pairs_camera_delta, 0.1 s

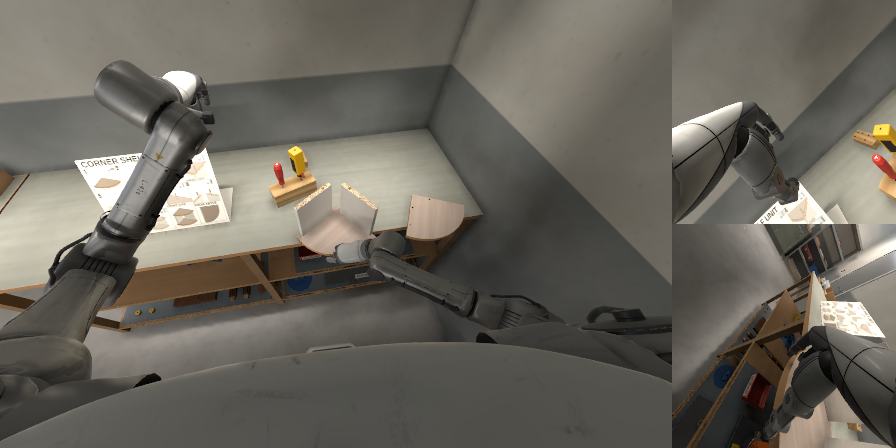R 32 123 848, -7 17 98, -99 7 -8, 74, tips 9 -10 133, 16 112 134, 7 47 81, -11 44 72. L -322 -266 568, -18 15 97, 1 99 -15, 42, tips 12 -11 131, 16 -91 132, 7 -47 80, -11 -44 71. Base. Head -6 57. Camera 796, 0 -55 -84

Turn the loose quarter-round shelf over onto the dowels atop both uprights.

R: position x=-1 y=-6 z=+10 rotation rx=+0.0 ry=+0.0 rz=+0.0 grip=+1 thumb thumb_x=+0 thumb_y=+0 thumb_z=+0 index index_x=+0 index_y=+1 index_z=+0 middle middle_x=+0 middle_y=+0 middle_z=+0 ring ring_x=+0 ring_y=+0 ring_z=+0 | L: position x=+0 y=+0 z=+0 grip=+1 thumb thumb_x=+0 thumb_y=+0 thumb_z=+0 index index_x=-1 index_y=+0 index_z=+0 middle middle_x=+0 middle_y=-1 middle_z=+0 ring ring_x=+0 ring_y=+0 ring_z=+0 | base forward=+0 left=+0 turn_left=+0.0
